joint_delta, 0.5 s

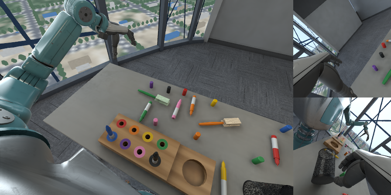R joints 62 72 -61 94 125 -74 -81, 426 -318 105, -6 17 -98, -2 99 17, 28, tips 15 25 125, 21 68 126, 4 69 125. L joints 41 57 -4 104 60 -78 6, 559 410 220, 14 -3 -99, -98 17 -14, 96, tips 15 12 123, 21 -106 124, 4 -106 125. Torso joints 238. Base. Head 32 51. Camera 161 41 537, 53 34 -77, 54 -84 0

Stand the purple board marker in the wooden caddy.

R420540518424521523263500t500500500i500501500m500500500
